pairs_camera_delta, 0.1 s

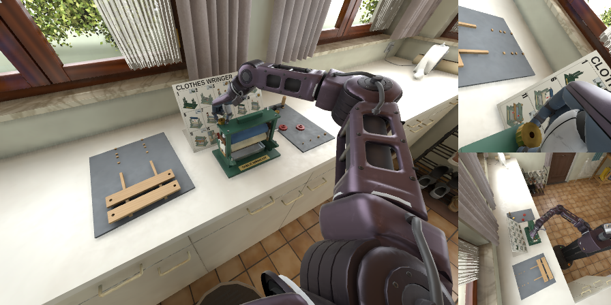R -26 -116 601, 1 70 72, -88 -33 33, 11, tips 11 22 104, 13 56 105, 5 36 60, -9 34 54, -18 33 48. Base. Head -28 46. Camera 560, 0 -69 -72

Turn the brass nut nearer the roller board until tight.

position x=+0 y=+0 z=+0 rotation rx=+0.3 ry=+18.2 rz=+19.3 grip=-11 thumb thumb_x=+2 thumb_y=+17 thumb_z=-5 index index_x=+2 index_y=-16 index_z=-5 middle middle_x=+0 middle_y=+0 middle_z=-3 ring ring_x=+0 ring_y=+0 ring_z=-2 little little_x=+1 little_y=+0 little_z=-2 | base forward=+0 left=+0 turn_left=+0.0
